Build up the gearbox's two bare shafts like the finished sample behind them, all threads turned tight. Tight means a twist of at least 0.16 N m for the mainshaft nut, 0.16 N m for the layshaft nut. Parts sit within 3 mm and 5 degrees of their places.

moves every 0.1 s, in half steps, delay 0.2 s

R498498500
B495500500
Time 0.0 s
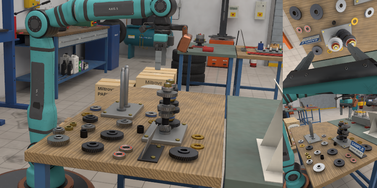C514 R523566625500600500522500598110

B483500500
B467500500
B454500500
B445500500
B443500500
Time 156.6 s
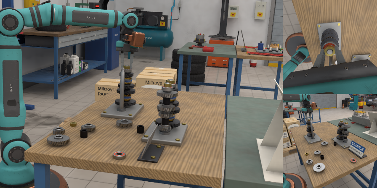C514 R487585727500600500599500487032

hold
hold
hold
hold
R497498499500506500516
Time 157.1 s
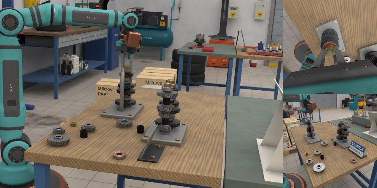C514 R487585727500600500594500465031

hold
hold
hold
hold
R497486497
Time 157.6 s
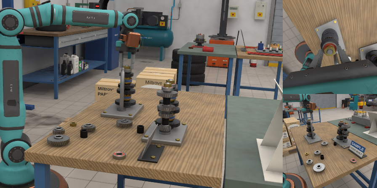C514 R487585727500600500593500463047

R495470493
R486454475
R474446450
R458454416
R443472385
R432494364
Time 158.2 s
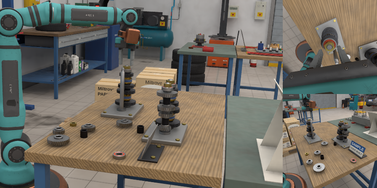C514 R485579723500600500593500463047

R426514355
R423528352
R424538354
R422548357
R422554360
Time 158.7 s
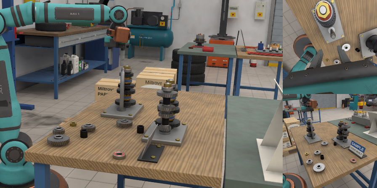C514 R472579697500600501593501463047

R421562365
R418570369
R418578375
R416586381497500499514
R417588389501500497500
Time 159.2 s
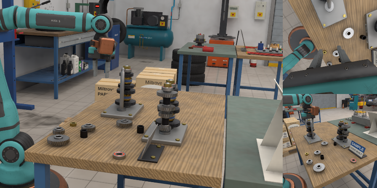C514 R457591670500600501593501463047

R421584398509500496500
R427578407517500493500
R436566418524500489500
R441558426528502486500
R447550432531502487500
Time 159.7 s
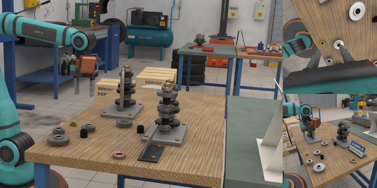C514 R444606651502600506593500463061

R452544435534502484500
R455540437536500483500
R456536438539500483500
R454534437541500484500
R452532435545500481500
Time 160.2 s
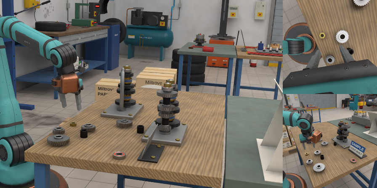C514 R433616637512595528592500462061

R451532431548502481500
R454530436547502480500
R462524445541500483500
R471516461531500486500
R483508476
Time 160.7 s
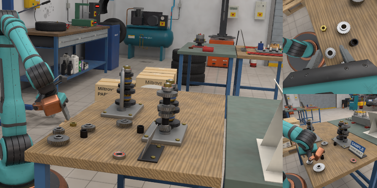C514 R425623625523580555592500461061

hold
hold
hold
hold
hold
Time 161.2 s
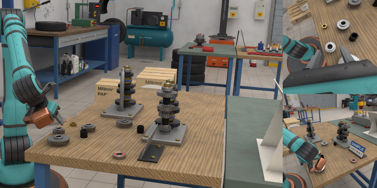C514 R421625619528571565592500461061

R498500502
R501500504
R501500506
hold
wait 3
R502514510
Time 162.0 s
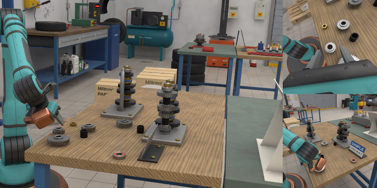C514 R421625620528571565592500461061

R505530521
R509546533
R512552539
R512548535
R508540525500500500500
R504526514
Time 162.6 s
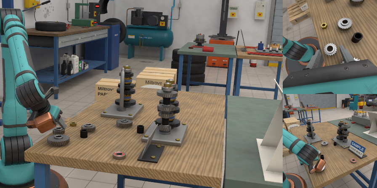C514 R423632624528571565592500461061

hold
R501504504
hold
R500498502500500500471
R498500502
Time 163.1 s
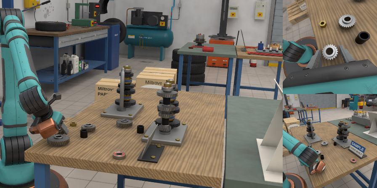C514 R424637627527571565592500461061

hold
R498500500
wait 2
R501484504
R505464509
R520430527
R538404547
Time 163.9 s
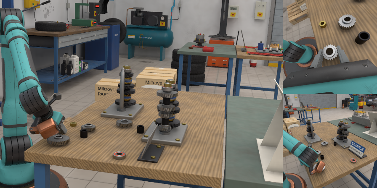C514 R424636627527571565592500461044

R557390568
R570388587
R579392597
R584398605
R587402609
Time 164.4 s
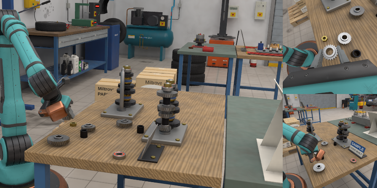C514 R434618637527571565592500462044

R587404611
R585404613
R581406616
R580406620
R578408622
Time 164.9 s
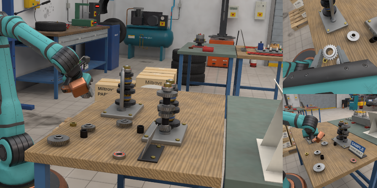C514 R451600659527571565592500462044

R579412624
R577416626
R578424630
R578434634
R580452634
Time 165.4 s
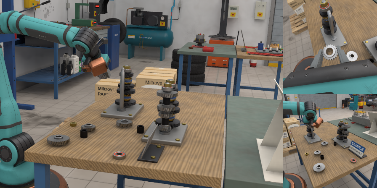C514 R466583682527571565592500462044

R576470628
R562486606
R546498580
R527500547
hold
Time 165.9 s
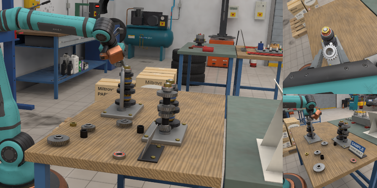C514 R481576706527571565592500461044

R505500507
hold
hold
hold
hold
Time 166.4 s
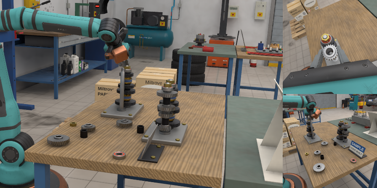C514 R484577711527571565592500461044

R498496500
hold
hold
R496496499
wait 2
R498506500
R498518502
R498528502
R498534500
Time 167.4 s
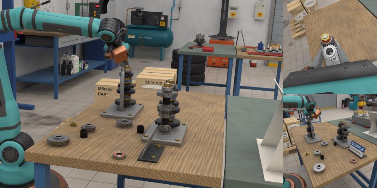C514 R483577711527571565592500461044

R498536500
R498540500
R498554500
R498570500
R498592500
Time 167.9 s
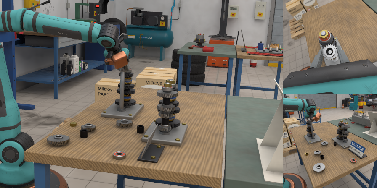C514 R484585711527571565592500461044

R498608498
R496618499
R496622499
R496622499
R498618500
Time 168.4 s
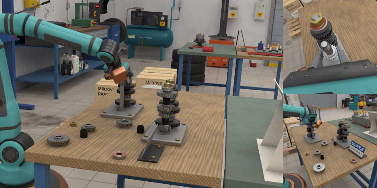C514 R484602711527570566592500461044

R496602501
R496580499
R496556499
R498536498
R496520499
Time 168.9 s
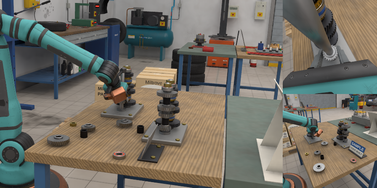C514 R484624711528570565592500461044

R496508499500500500518
R496502501
hold
R500498500
hold
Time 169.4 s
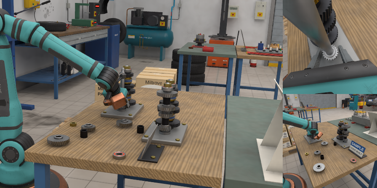C514 R483629711528570565592500461062

hold
R498498500
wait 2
R491496483
R482492462
R468486424
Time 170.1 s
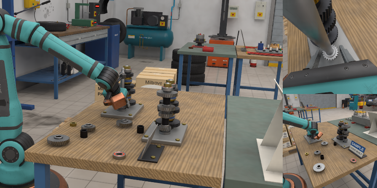C514 R483629711528570565592500461062

R455480390
R444478363
R438480350
R436482342
R436482340498500500485
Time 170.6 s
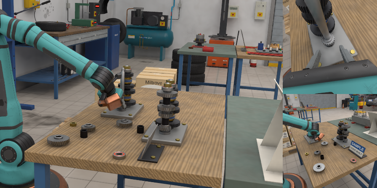C514 R476627693528570566592500461062

R435484338
R435486338
R437490336
R436492336
R438498336
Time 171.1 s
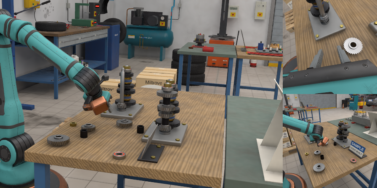C514 R464623662528570565592500461047

R438502336
R439506340
R442508349
R451508376
R464506409
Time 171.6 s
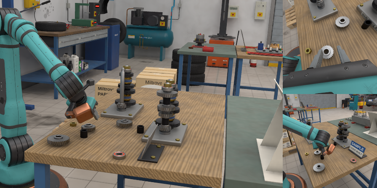C514 R454623633528570565592499461047

R479504447
R490502473
hold
hold
hold
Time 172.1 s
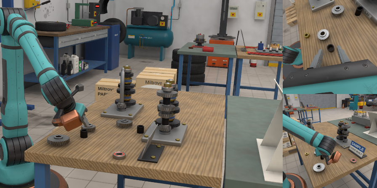C514 R447625615528571565592500461047

hold
hold
hold
hold
R499498504
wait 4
R504514510
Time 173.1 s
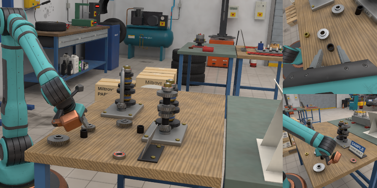C514 R447625615528571565592500461047

R507530521
R513548532
R514554538
R512550535
R508540525
R504524515500500500500
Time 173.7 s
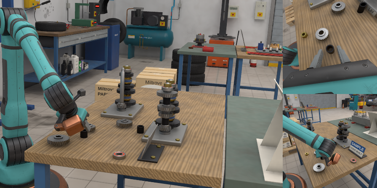C514 R449632620528571565592500461047

R501512508
hold
hold
R498498502500500500471
hold
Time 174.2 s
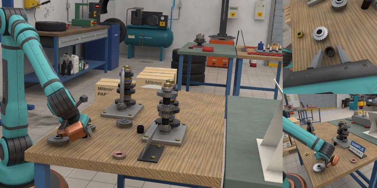C514 R450637622527571565592500461047

R498500500
hold
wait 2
R501482506
R504462514
R515432542
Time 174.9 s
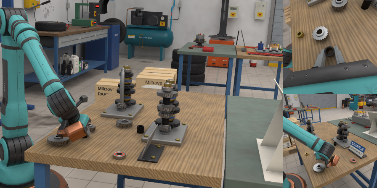C514 R450637622527570565592500461029

R525410573
R536404606500502500500
R544406627500504500500
R547412638
R551416644502504498500
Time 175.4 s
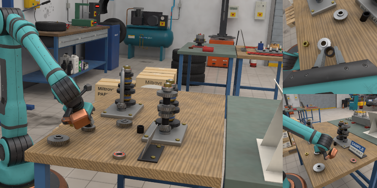C514 R454625631527571565592500461029

R551414644502504498500
R552408641502504498500
R550402638502506498500
R546396634
R546390630502506498500
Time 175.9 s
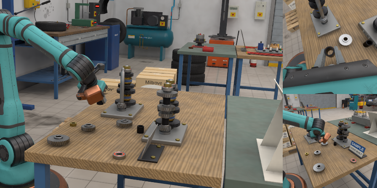C514 R465607661529571564591500459029

R545386628
R546388629502504500500
R548394633502504500500
R550414637502504500500
R550434637502504500500
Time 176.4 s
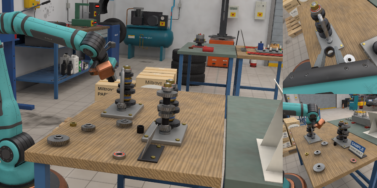C514 R474586686531572563590500456029

R542462616502504500500
R532484587
R520496553
hold
hold
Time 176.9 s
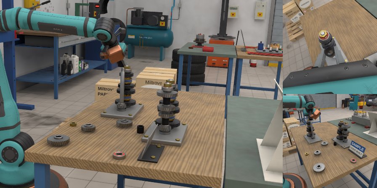C514 R483576708532571562589500454029

R499498504
hold
hold
hold
hold
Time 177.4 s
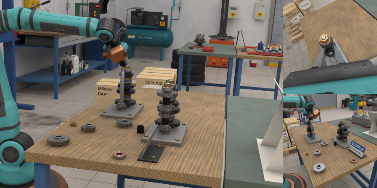C514 R484577711533571562589500454029

hold
R498498499
R497498497
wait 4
R498508500
R497518503
R497530503
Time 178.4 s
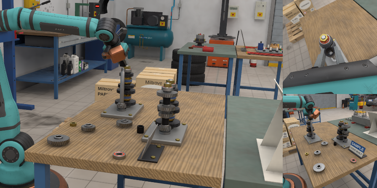C514 R484577710533571562589500454029

R499536502
R498540500
R498546499
R498560499
R498580499
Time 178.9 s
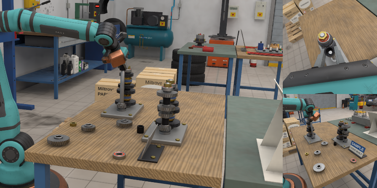C514 R484583711533571563589500454029

R498600499
R498616500
R496624501
R496622501
R496606499
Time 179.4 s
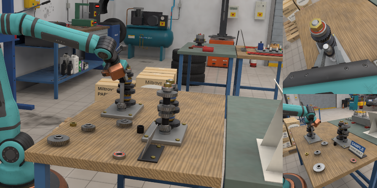C514 R484601711533571563589500454029

R496588499
R498562499
R498542499
R498522500500500500500
R498510500500500500517
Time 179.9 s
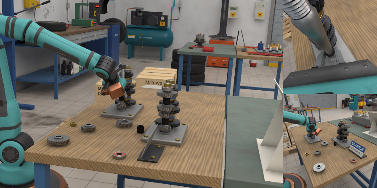C514 R484619711533571563588500453029

hold
R498510500
hold
hold
hold
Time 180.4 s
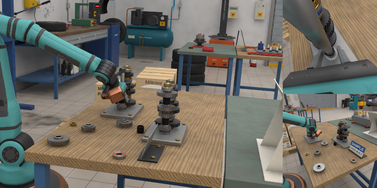C514 R484622711533571563589500453046

R490498486
R482498467
R463498433
R450498403
R440502377
R434502362500500500527
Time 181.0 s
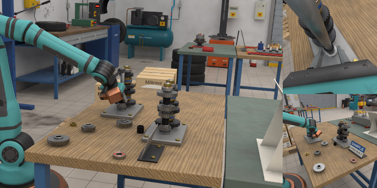C514 R480623705533571563589500454046

R430504354
R429504352
R429506351
R429504351
R428504351
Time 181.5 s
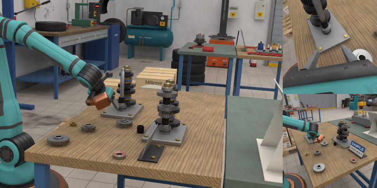C514 R468623677533570563588500453073

R428504351
R431504354
R435504364
R448504389
R463502417
